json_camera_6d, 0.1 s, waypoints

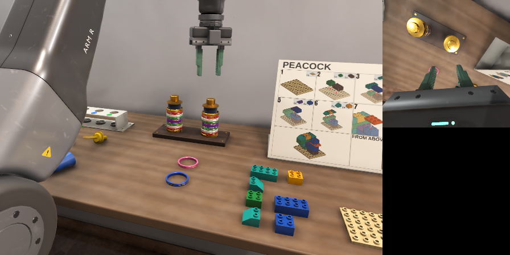R 52 -164 752, -2 94 35, 98 -6 21, 46. Base. Camera 344, 2 -94 -35
{"arm": {"position": [0.052, -0.164, 0.752], "rotation": [-0.213, -0.346, 0.914, 0.977, -0.058, 0.205], "gripper": 0.046}, "base": [0.000, 0.000, 0.000]}

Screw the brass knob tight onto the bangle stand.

{"done": true}
